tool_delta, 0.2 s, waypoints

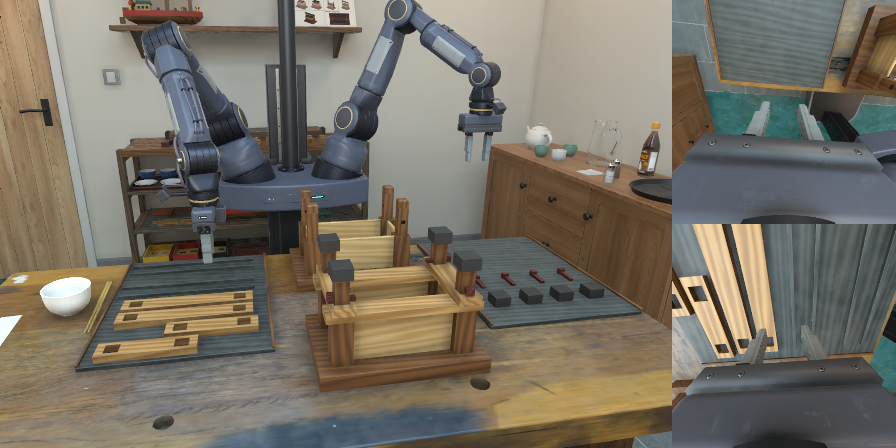R -298 441 1038, 0 100 0, -18 0 98, 48. L 401 280 1357, 0 100 0, -98 0 -18, 40. Base. Camera 562, 0 34 94, 100 0 0

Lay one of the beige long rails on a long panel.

R502500500500500500501 L500502499 B528469499
